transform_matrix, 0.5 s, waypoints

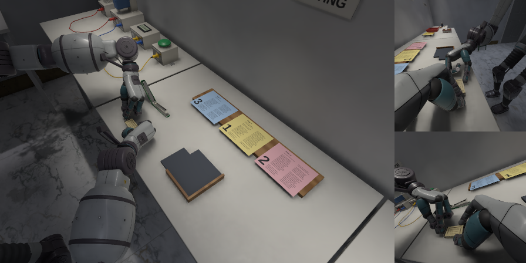R 542 199 800, 6 84 -55, 100 -7 -1, 14, tips 22 34 153, 23 83 155, 9 54 85. L 550 277 806, -47 -2 -88, -11 99 4, 0, tips 21 -47 154, 25 -63 155, 9 -54 92. Base. Camera 366 -424 1453, 41 53 -75, 79 -61 0
right matrix: 0.045 0.997 0.056 0.542 0.544 -0.072 0.836 0.199 0.838 -0.007 -0.546 0.800; gripper: 0.014; thumb: 0.022 0.034 0.153; index: 0.023 0.083 0.155; middle: 0.009 0.054 0.085
left matrix: -0.875 -0.111 -0.472 0.550 -0.115 0.993 -0.020 0.277 0.471 0.037 -0.881 0.806; gripper: 0.000; thumb: 0.021 -0.047 0.154; index: 0.025 -0.063 0.155; middle: 0.009 -0.054 0.092
base: 0.000 0.000 0.000

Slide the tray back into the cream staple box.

right matrix: 0.046 0.997 0.056 0.542 0.544 -0.072 0.836 0.200 0.838 -0.008 -0.545 0.800; gripper: 0.000; thumb: 0.022 0.037 0.152; index: 0.023 0.079 0.154; middle: 0.009 0.055 0.085
left matrix: -0.875 -0.111 -0.472 0.550 -0.115 0.993 -0.021 0.265 0.471 0.035 -0.882 0.806; thumb: 0.021 -0.051 0.153; index: 0.025 -0.065 0.155
